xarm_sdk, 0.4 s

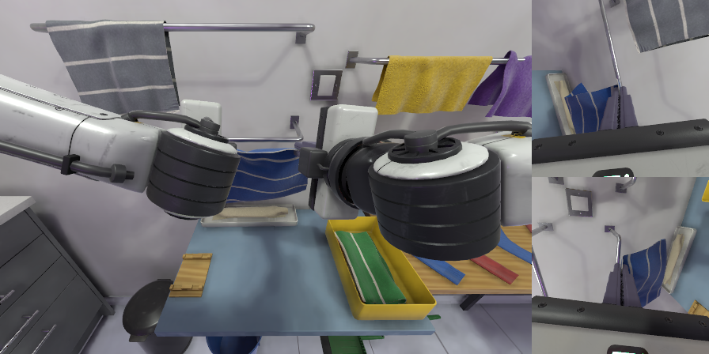R 507 -69 421, 95 14 -29, -30 7 -95, 2. L 541 122 421, 93 25 -27, 30 -8 95, 2. Base. Head 0 32. Camera 159 0 575, 85 0 -53, 0 -100 0
right.set_servo_cartesian([507.1, -68.7, 420.7, -107.0, 6.1, -83.3])
right.set_gripper_position(13)
left.set_servo_cartesian([541.1, 122.0, 421.2, 106.0, -8.5, 102.5])
left.set_gripper_position(13)
base.move(0.0, 0.0, 0.0)
head.move(-0.1, 31.9)

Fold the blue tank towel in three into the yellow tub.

right.set_servo_cartesian([467.9, -82.8, 412.3, -117.2, 8.7, -89.0])
right.set_gripper_position(0)
left.set_servo_cartesian([517.8, 102.7, 411.9, 115.8, -11.9, 96.8])
left.set_gripper_position(0)
